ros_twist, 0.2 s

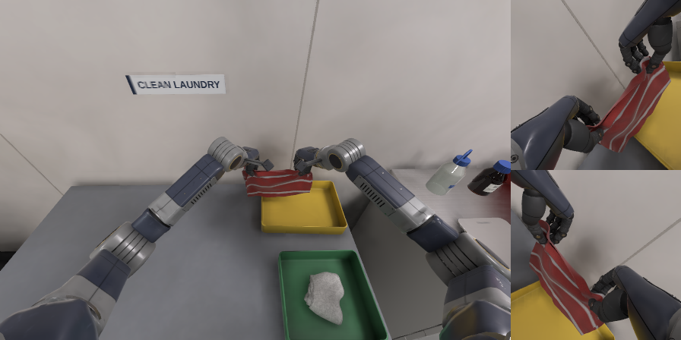R 635 -161 193, 14 5 -99, 93 34 15, 1, tips 16 43 122, 21 59 125, 4 58 125, -13 54 122, -28 55 109. L 636 10 193, 13 -5 -99, -93 34 -14, 0, tips 17 -42 123, 22 -57 125, 4 -57 125, -13 -53 122, -28 -55 109. Base. Head 0 44. Camera 117 -1 706, 72 0 -70, 0 -100 0

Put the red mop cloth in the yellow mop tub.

right_twist: {linear: {x: 0.070, y: -0.210, z: 0.001}, angular: {x: 0.01, y: 0.05, z: -0.08}}
right_gripper: {position: 0.000}
right_thumb: {thumb_x: 0.000, thumb_y: 0.000, thumb_z: 0.000}
right_index: {index_x: 0.000, index_y: 0.000, index_z: 0.000}
right_middle: {middle_x: 0.000, middle_y: 0.000, middle_z: 0.000}
right_ring: {ring_x: 0.000, ring_y: 0.000, ring_z: 0.000}
right_little: {little_x: 0.000, little_y: 0.000, little_z: 0.000}
left_twist: {linear: {x: 0.075, y: -0.207, z: -0.006}, angular: {x: 0.01, y: 0.00, z: -0.05}}
left_gripper: {position: 0.000}
left_thumb: {thumb_x: 0.000, thumb_y: 0.000, thumb_z: 0.000}
left_index: {index_x: 0.000, index_y: 0.000, index_z: 0.000}
left_middle: {middle_x: 0.000, middle_y: 0.000, middle_z: 0.000}
left_ring: {ring_x: 0.000, ring_y: 0.000, ring_z: 0.000}
left_little: {little_x: 0.000, little_y: 0.000, little_z: 0.000}
cmd_vel: {linear: {x: 0.000, y: 0.000}, angular: {z: 0.00}}
head: {pan: 0.00, tilt: 0.00}
